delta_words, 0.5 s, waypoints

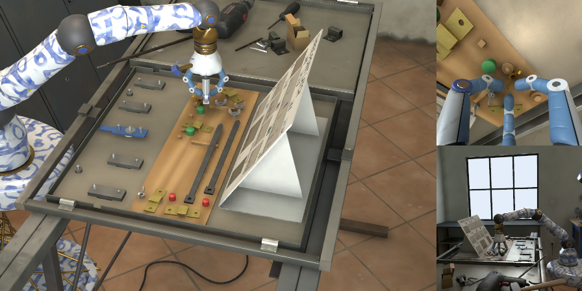R -20 1097 1655, 1 100 0, -3 0 100, 21, tips 0 -18 132, 17 9 133, -17 9 133. Base. Camera 2024, 1 61 80, 100 -1 0

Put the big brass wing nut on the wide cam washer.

R down 7 close 15t500503500i494498499m506497499 B500500500
